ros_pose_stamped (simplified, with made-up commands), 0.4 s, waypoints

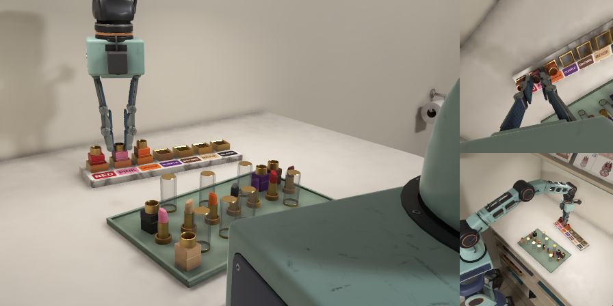R 702 89 67, 0 0 -100, -15 -99 0, 20. Camera -92 263 328, 84 -43 -34, -44 -90 4
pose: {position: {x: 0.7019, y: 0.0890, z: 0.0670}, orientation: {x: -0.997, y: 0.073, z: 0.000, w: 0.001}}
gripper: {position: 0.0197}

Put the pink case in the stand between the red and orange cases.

pose: {position: {x: 0.7018, y: 0.0890, z: 0.0659}, orientation: {x: -0.997, y: 0.073, z: 0.000, w: 0.000}}
gripper: {position: 0.0347}
